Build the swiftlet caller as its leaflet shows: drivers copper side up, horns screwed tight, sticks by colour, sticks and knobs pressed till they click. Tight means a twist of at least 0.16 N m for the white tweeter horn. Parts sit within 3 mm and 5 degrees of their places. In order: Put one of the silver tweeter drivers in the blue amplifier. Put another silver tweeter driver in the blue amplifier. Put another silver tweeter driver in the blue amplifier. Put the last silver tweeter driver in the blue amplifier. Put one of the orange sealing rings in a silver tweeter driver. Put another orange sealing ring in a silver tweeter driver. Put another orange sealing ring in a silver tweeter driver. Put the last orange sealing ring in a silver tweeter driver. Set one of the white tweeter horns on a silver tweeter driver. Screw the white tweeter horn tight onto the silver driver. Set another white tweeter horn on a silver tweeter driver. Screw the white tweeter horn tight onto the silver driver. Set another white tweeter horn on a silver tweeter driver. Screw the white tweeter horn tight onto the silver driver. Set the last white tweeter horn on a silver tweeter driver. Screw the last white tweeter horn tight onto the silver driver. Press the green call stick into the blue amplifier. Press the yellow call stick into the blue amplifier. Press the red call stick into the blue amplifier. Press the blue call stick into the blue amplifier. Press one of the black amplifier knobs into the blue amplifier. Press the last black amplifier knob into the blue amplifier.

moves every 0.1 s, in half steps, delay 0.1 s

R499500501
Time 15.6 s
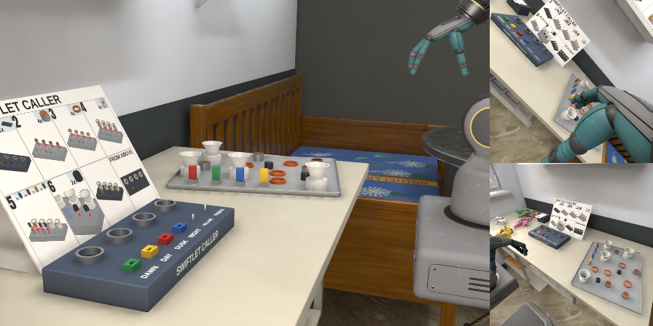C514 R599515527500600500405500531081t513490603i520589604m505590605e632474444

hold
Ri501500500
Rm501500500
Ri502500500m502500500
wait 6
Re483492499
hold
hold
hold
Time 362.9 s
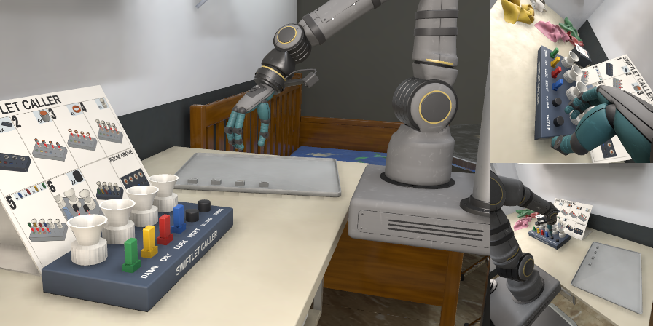C514 R503549509500600500415500447039t513513605i520565606m506565605e592465522

done
